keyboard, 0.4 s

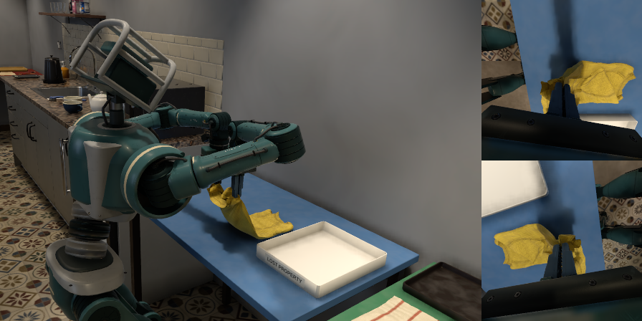R 13 522 1268, 0 100 0, -83 0 -56, 3. L -55 522 1375, -1 100 1, 92 0 40, 2. Base. Camera 1507, 2 31 95, 100 -5 0

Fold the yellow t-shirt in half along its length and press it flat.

R> a7 f1 s13 x2 L> a9 f1 s14 e1 x1
